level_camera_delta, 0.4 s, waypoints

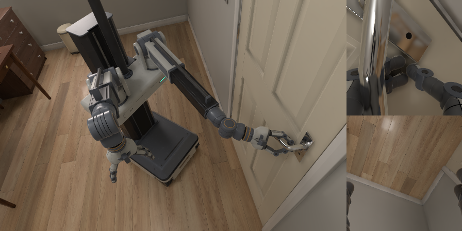R -247 663 324, 1 100 -1, 82 0 57, 126, tips 0 -75 146, 12 74 147, -12 74 147. L 333 783 420, 93 19 -32, -35 76 -56, 0, tips 0 11 145, 12 -7 146, -12 -2 142. Camera 1730, -12 77 62, 99 15 0

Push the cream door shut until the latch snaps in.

R502500499500500500500 L509504501505500500511t500500500i500497501m500478510
